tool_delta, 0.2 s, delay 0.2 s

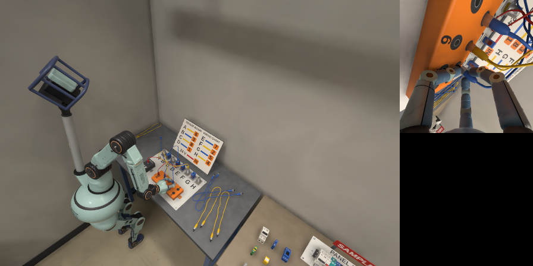R -115 1128 777, 58 50 64, 33 -86 38, 16, tips 0 -20 145, 13 8 147, -12 5 146. Base. Camera 1191, 5 64 77, 100 -7 0

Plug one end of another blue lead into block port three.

R499499503497501499485t500494501i491499496m508499497 B500500500
